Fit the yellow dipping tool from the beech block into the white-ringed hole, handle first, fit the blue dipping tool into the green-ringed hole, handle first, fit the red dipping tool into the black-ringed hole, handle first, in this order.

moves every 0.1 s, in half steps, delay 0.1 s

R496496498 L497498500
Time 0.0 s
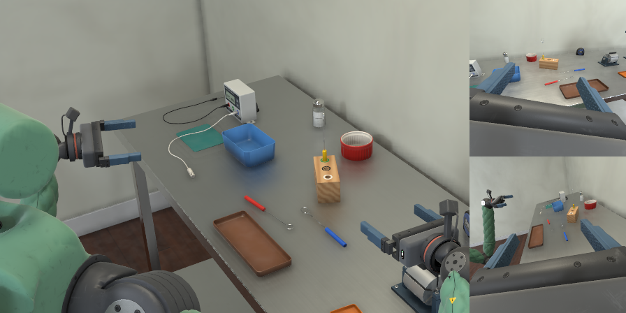C531 R558719551458507590591504542110e543766393 L428721653598507520518523404110e350820574

R496492498 L497494500
R499484499e504486504 L497486497e503488500
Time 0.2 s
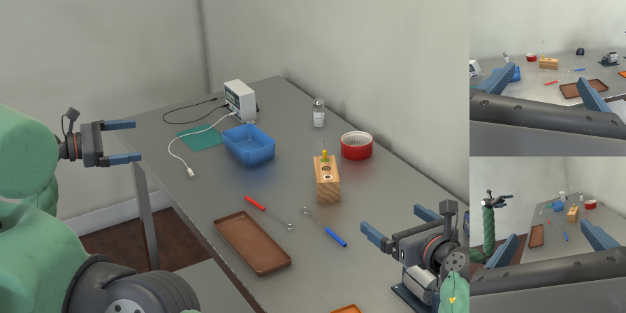C531 R558719551458507590591504542110e543766393 L428721653598507520518523404110e350820574

R499474499e503474503 L497474497e503474497
R497462497e503462503 L496462498e503462497
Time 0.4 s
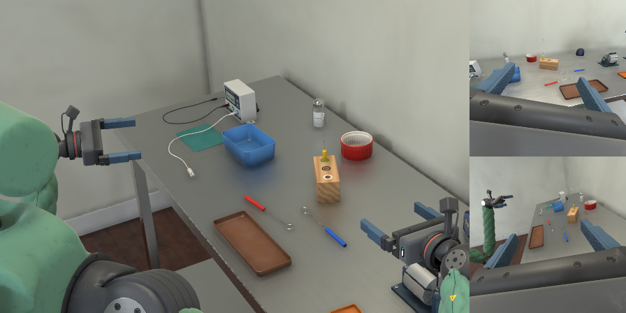C531 R558717551458507590591504542110e543765393 L428719653598507520518523404110e350819575

R496452498e504458504 L496454498e503456503
R497442500e508452506 L497444500e504452510
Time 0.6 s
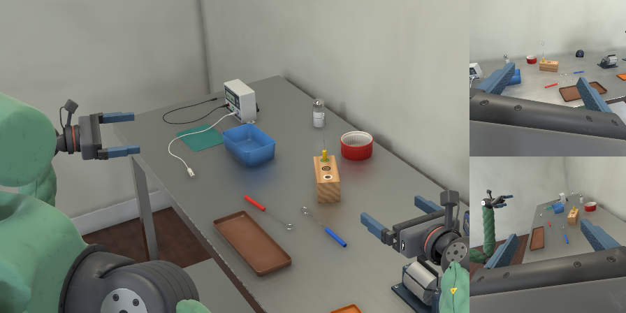C531 R558713551458507590591504542110e543762393 L428715653598507520518523404110e350815574

R497444500e508450506 L497444500e505452509
R499450499e506454503 L499450499e504454504
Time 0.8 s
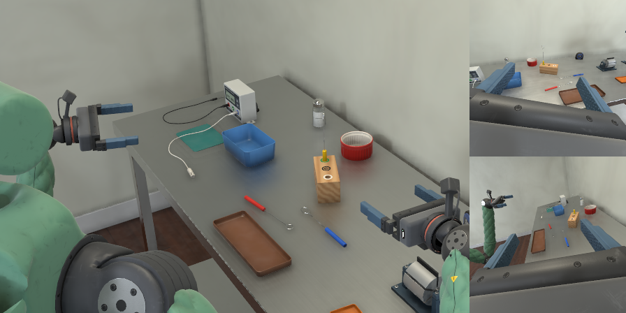C531 R558707551458507590591504542110e544756393 L428709653598507520518523404110e350810575

R497454497e504456504 L497454497e504456502
R496454498e504456504 L496454498e503458500
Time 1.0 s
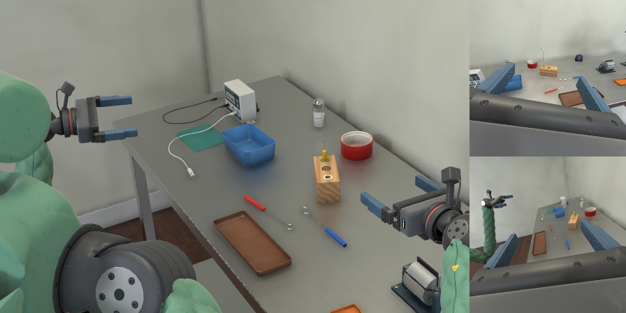C531 R558702551458507590591504542110e544751393 L428704653598507520518523404110e351805576

R496454498e504456504 L496454498e503456500
R496454498e504456504 L497454500e503456500
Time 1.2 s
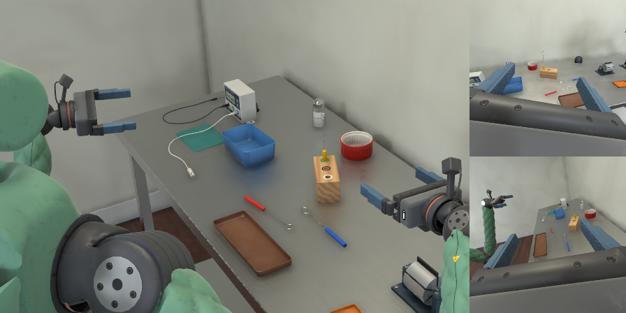C531 R558697551458507590591504542110e544747393 L428699653598507520518523404110e351801576

R496454498e504456504 L497456500e503456500
R497456500e504456504 L497456500e503458500
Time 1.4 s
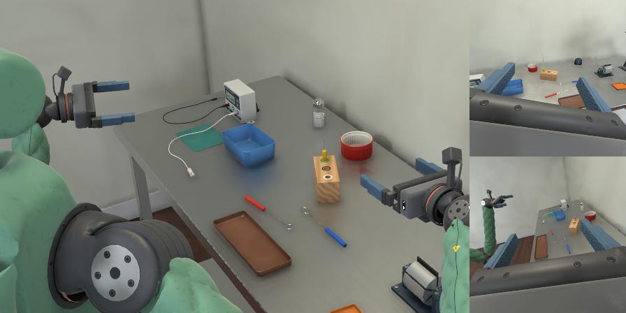C531 R558693551458507590591504542110e544742393 L428695653598507520518523404110e350796576

R499454499e504456504 L497454497e504456502
R497454497e504456504 L497456497e503458500
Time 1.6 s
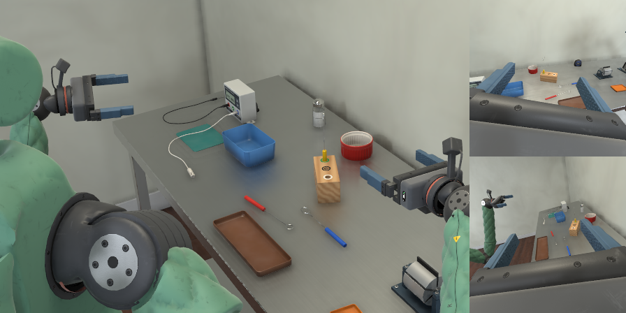C531 R558688551458507590591504542110e544738393 L428690653598507520518523404110e350791576

R496456498e504456504 L496458498e503458500
R496456498e504456504 L496458498e503458500
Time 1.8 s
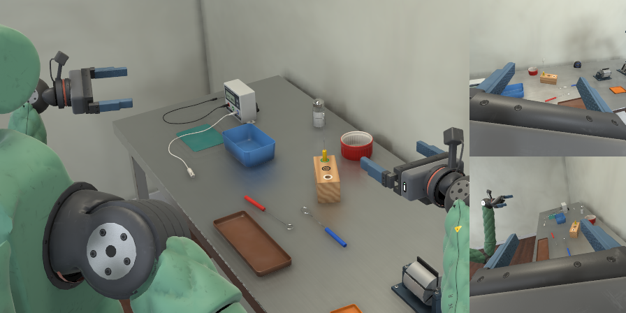C531 R558684551458507590591504542110e544733393 L428686653598507520518523404110e350787576

R496456498e504458504 L497456500e504458502
R497458497e503460503 L497460500e504458499
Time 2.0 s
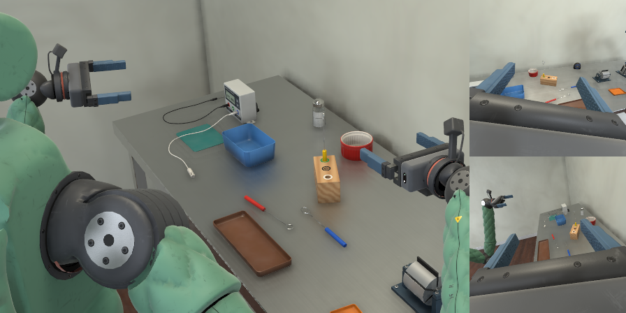C531 R558679551458507590591504542110e544729393 L428682653598507520518523404110e350782576

R499468499e500462503 L496468498e502462490
R497482500e500476503 L497482497e500478492
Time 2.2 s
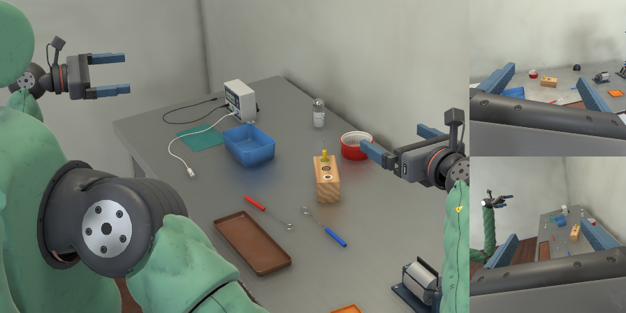C531 R558675551458507590591504542110e543724393 L428678653598507520518523404110e350778575

R496490498 Le503492500
hold
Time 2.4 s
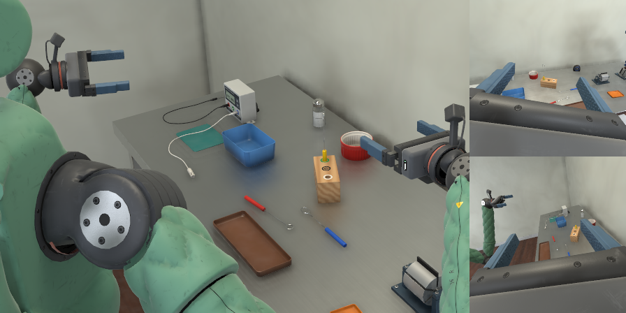C531 R558674551458507590591504542110e543721393 L428676652598507520518523404110e350775574

hold
hold
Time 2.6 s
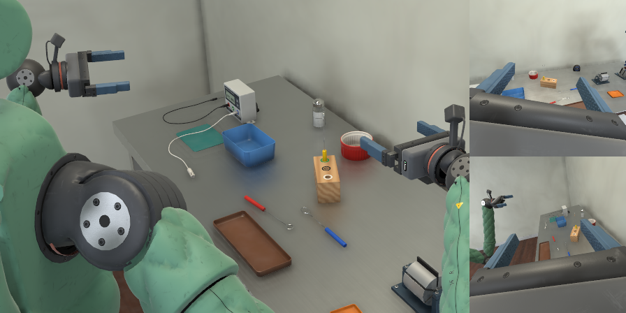C531 R558674551458507590591504542110e543722393 L428676653598507520518523404110e350775574

hold
L520500506499500501460
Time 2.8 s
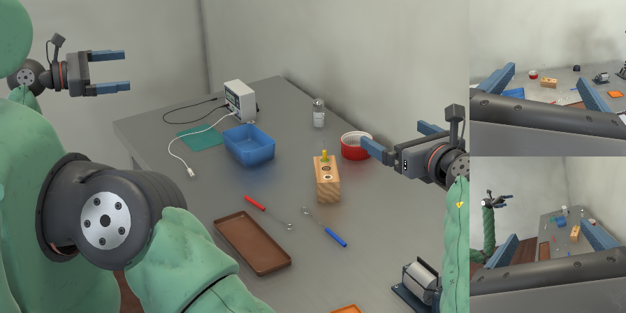C531 R558674551458507590591504542110e543722393 L429676653598507520518523404110e350775574

L546506514496500504460
L570518522494500506460
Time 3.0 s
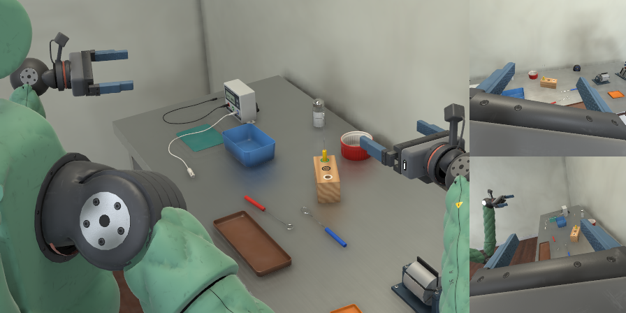C531 R558674551458507590591504542110e543722393 L432677654598508520518522404104e351775575

L586530526494500508460
L590540528493500510465
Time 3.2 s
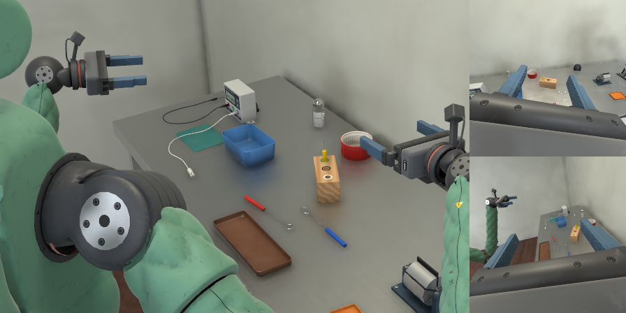C531 R558674551458507590591504542110e543722393 L440680656597511519517520404060e355774576

L590546528493500510500
L588552526493498510500
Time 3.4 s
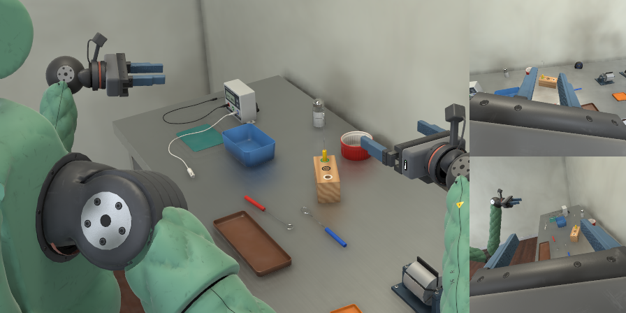C531 R558674551458507590591504542110e543722393 L451685659597515519516518403036e359773577

L583556526493498510500
L581560525493498510500
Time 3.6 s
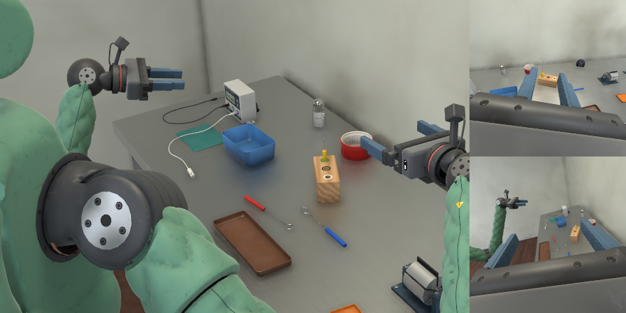C531 R558674551458507590591504542110e543722393 L461691662596520519516516403036e363772578

L580562526493498510500
L581564525493498510500
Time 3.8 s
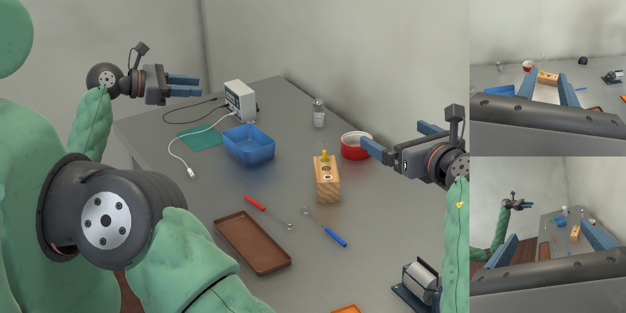C531 R558674551458507590591504542110e543722393 L470698665595524519516514402036e367771577

L579564525493498510500
L579568525493498510500
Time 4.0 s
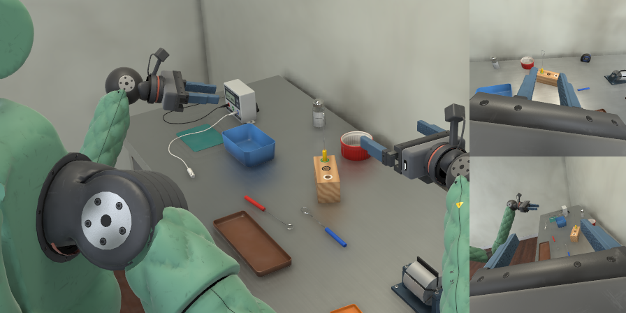C531 R558674551458507590591504542110e543722393 L479705667594528518515512402036e372770577

L577570523493498510500
L574572523493498510500
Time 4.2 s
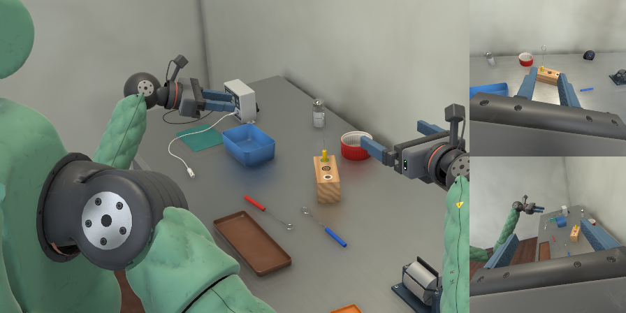C531 R558674551458507590591504542110e543722393 L488712670593531518515510402036e376769577

L574572523493498510500
L573572525493498510500
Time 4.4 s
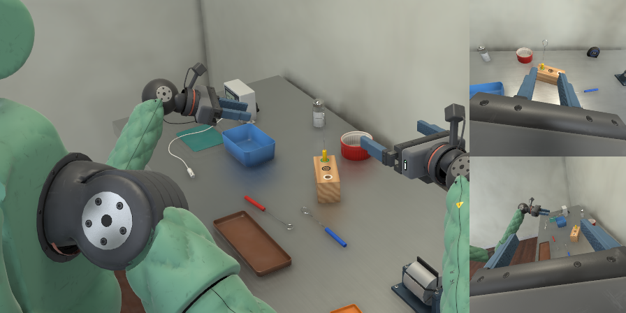C531 R558674551458507590591504542110e543722393 L496721673592535517515508401036e380768577

L572572523493498510500
L570572522493498510500
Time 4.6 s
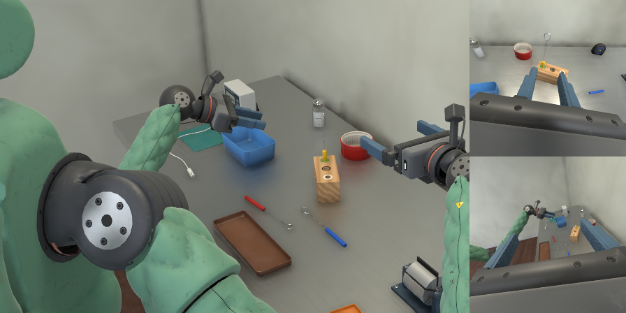C531 R558674551458507590591504542110e543721393 L505729675590539516516506401036e384766578

L570576522493498510500
L567574519493496510500
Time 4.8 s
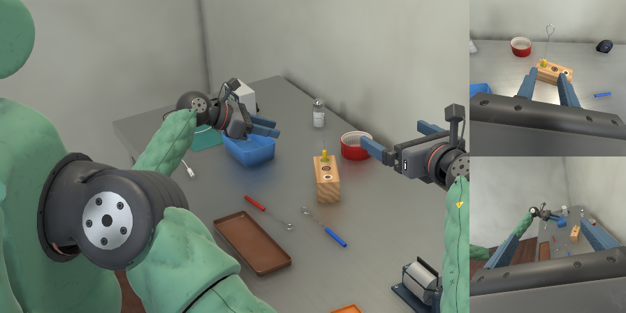C531 R558674551458507590591504542110e543721393 L513737677589543516516503401036e389763579

L560568517494496508500e539468518
L548556513496498507500
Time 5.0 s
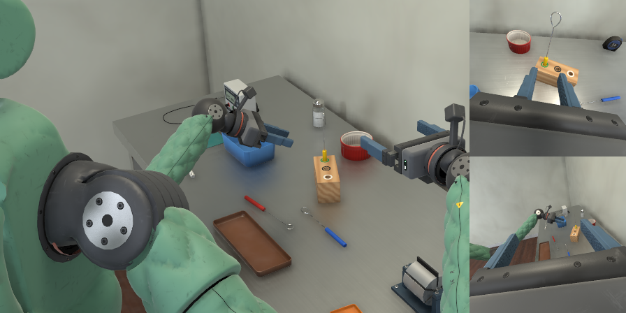C531 R558674551458507590591504542110e543721393 L521745679587547515517501401036e394761579

L532542511497498506500
L514522506
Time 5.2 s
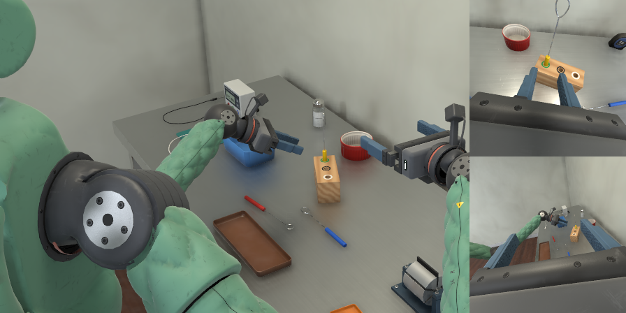C531 R558674551458507590591504542110e543721392 L526751681586549515517500401036e396758581

L501504501
hold
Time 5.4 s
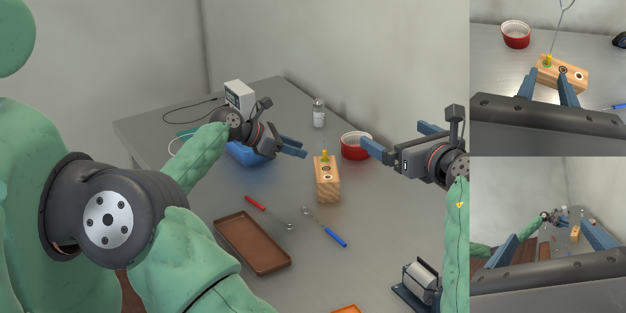C531 R558674551458507590591504542110e543721392 L527754681585550515517500402036e398757581

hold
hold
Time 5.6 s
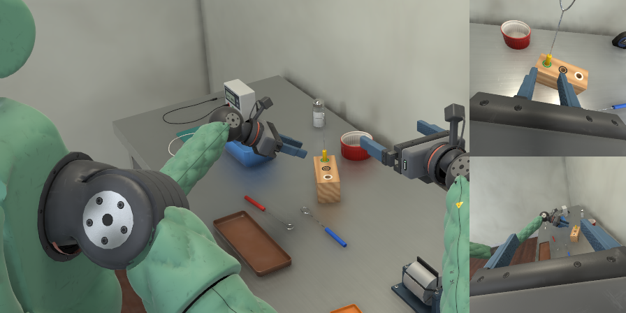C531 R558674551458507590591504542110e543721392 L527753681585550515518500402036e398757581

hold
L497494500
L496492498
hold
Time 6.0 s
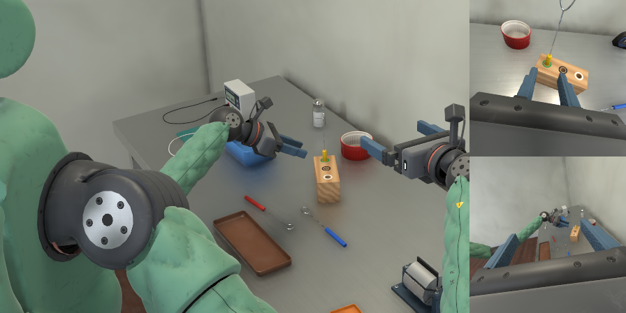C531 R558674551458507590591504542110e543721392 L527753681585550515518500402036e398757581

hold
hold
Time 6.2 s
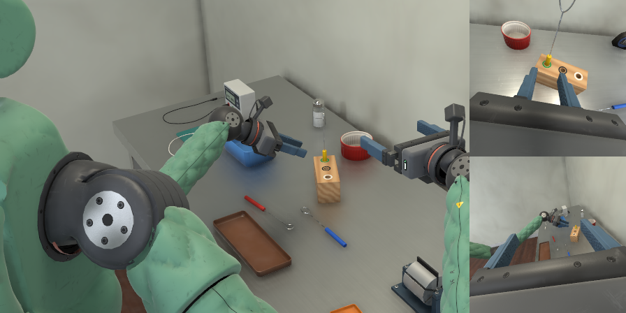C531 R558674551458507590591504542110e543721392 L527753681585550515518500402036e398757581

L514506503
L535516508
